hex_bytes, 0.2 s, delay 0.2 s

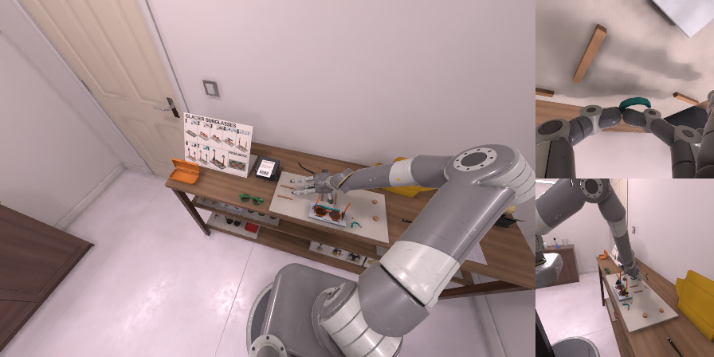R 245 820 587, -27 81 53, -95 -15 -27, 1, tips 0 -17 158, 30 115 165, 0 7 160, -30 115 165. Base. Camera 868, 0 80 61, 100 0 0

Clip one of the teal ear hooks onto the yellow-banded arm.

800800800800800800FFF8008008008007D18208008008008007D2819800800800
